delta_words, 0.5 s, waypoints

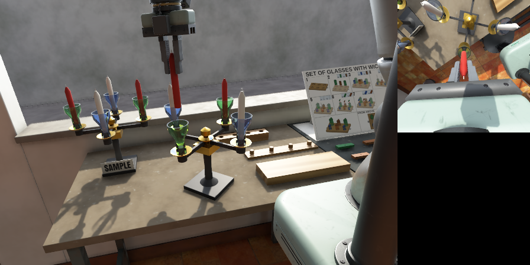R -67 94 607, 0 100 0, 94 0 -33, 17. Base. Camera 488, -3 40 92, 100 7 0

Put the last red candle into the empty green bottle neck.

R left 4 down 68 near 12 tipaway 0 close 4 B500500500
